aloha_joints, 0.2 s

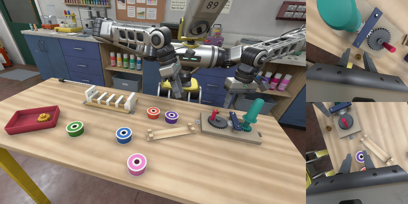R joints 122 42 -103 110 -60 65 -11, 407 -61 142, 11 43 -90, 97 -24 0, 34. L joints -46 135 58 120 117 -78 -105, 361 177 80, 0 0 -100, 20 -98 0, 40. Torso joints 241. Base. Camera 890 -120 411, -83 -7 -56, -12 99 5
[-0.801, 2.350, 1.012, 2.097, 2.037, -1.356, -1.836, 0.36, 2.136, 0.727, -1.791, 1.922, -1.039, 1.137, -0.191, 0.31, 0.241, 0.000, 0.000, 0.000]

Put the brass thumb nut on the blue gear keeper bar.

[-0.772, 2.368, 1.010, 2.146, 2.058, -1.334, -1.568, 0.38, 2.146, 0.725, -1.801, 1.921, -1.032, 1.132, -0.195, 0.31, 0.240, 0.000, 0.000, 0.000]
